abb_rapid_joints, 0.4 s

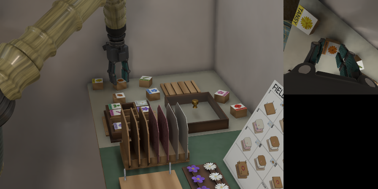R joints 118 -2 36 77 -40 -53 -24, 832 94 46, -1 0 -100, 95 -32 0, 45. Torso joints 634. Base. Camera -394 -1237 832, 64 63 -43, 69 -73 -4
MoveAbsJ [117.6,-2.1,36.0,77.2,-39.6,-53.0,-24.4], vmax, fine, tool0;
g_MoveTo 44.7;
Set_torso [634.1];
Set_base [0.0,0.0,0.0];

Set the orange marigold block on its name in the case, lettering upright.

MoveAbsJ [119.6,-0.9,37.2,78.7,-40.0,-54.4,-23.7], vmax, fine, tool0;
g_MoveTo 34.9;
